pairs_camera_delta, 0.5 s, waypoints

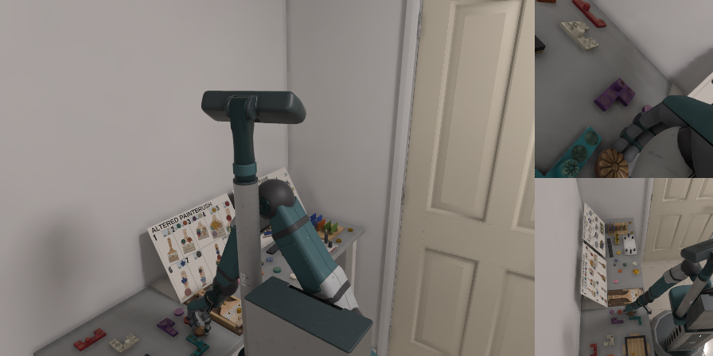R -218 490 1200, 3 94 33, -81 -17 56, 33, tips 15 22 125, 21 71 125, 4 69 126. Base. Camera 870, -3 -94 -33

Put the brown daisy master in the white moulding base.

position x=+35 y=-87 z=-39 rotation rx=-0.1 ry=+1.8 rz=+0.5 grip=-16 thumb thumb_x=+1 thumb_y=+13 thumb_z=-3 index index_x=-1 index_y=-8 index_z=-2 middle middle_x=+0 middle_y=-5 middle_z=-2 | base forward=+0 left=+0 turn_left=+0.0
